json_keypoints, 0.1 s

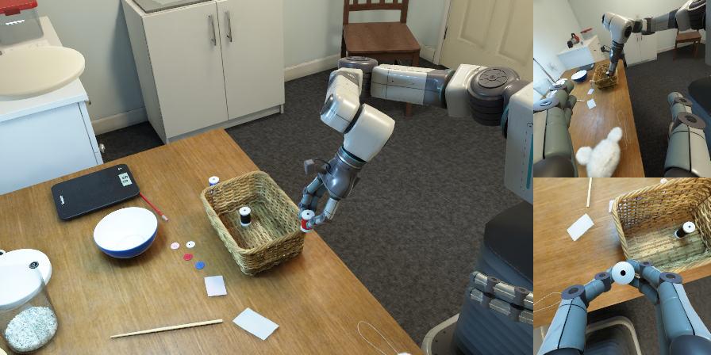R 572 -287 145, 49 -12 -86, -24 -97 0, 8, tips 0 -13 145, 12 13 147, -12 12 146. L 491 118 310, 0 -96 -26, -95 8 -29, 126, tips 0 75 145, 12 -74 147, -12 -74 147. Camera 985 351 847, -35 -71 -61, -88 47 -4
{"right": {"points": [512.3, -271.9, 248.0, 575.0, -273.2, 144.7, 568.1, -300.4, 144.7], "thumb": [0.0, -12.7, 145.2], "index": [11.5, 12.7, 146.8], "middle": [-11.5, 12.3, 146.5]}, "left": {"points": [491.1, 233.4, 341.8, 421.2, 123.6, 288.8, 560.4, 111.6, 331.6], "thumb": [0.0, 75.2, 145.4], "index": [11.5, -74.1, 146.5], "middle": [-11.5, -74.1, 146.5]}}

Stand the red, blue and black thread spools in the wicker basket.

{"right": {"points": [534.5, -313.4, 258.6, 594.2, -307.4, 154.1, 592.8, -327.4, 154.1], "thumb": [0.0, -3.8, 141.6], "index": [11.5, 5.4, 144.3], "middle": [-11.5, 5.9, 144.5]}, "left": {"points": [491.3, 233.1, 341.7, 421.4, 123.4, 288.7, 560.6, 111.3, 331.5]}}
